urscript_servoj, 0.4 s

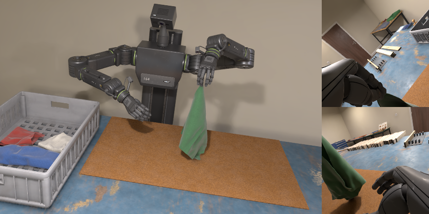R joints 84 43 -88 101 100 -23 55, 547 11 167, -23 83 -50, 97 26 0, 46, tips 13 10 105, 18 69 105, 3 69 105, -10 69 102, -23 71 92. L joints 124 52 -96 92 88 -64 30, 599 223 358, 25 -7 -97, -94 24 -26, 0, tips 13 -37 105, 21 -38 104, 6 -41 107, -11 -38 103, -24 -40 92. Torso joints 623. Base. Camera 1873 167 807, -91 -7 -41, -12 99 10
servoj([1.4727, 0.7531, -1.5422, 1.7636, 1.7463, -0.4023, 0.9550]) # right
rq_move(111) # right
set_thumb([0.013, 0.010, 0.105]) # right
set_index([0.018, 0.069, 0.105]) # right
set_middle([0.003, 0.069, 0.105]) # right
set_ring([-0.010, 0.069, 0.102]) # right
set_little([-0.023, 0.071, 0.092]) # right
servoj([2.1687, 0.9056, -1.6806, 1.6027, 1.5332, -1.1084, 0.5197]) # left
rq_move(255) # left
set_thumb([0.013, -0.037, 0.105]) # left
set_index([0.021, -0.038, 0.104]) # left
set_middle([0.006, -0.041, 0.107]) # left
set_ring([-0.011, -0.038, 0.103]) # left
set_little([-0.024, -0.040, 0.092]) # left
set_torso([0.623])
set_base([0.000, 0.000, 0.0000])

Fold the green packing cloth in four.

rq_move(109) # right
set_thumb([0.013, 0.010, 0.104]) # right
set_thumb([0.014, -0.056, 0.096]) # left
set_index([0.016, -0.029, 0.099]) # left
set_middle([0.004, -0.033, 0.102]) # left
set_little([-0.023, -0.040, 0.092]) # left
set_base([0.000, 0.000, -0.0002])
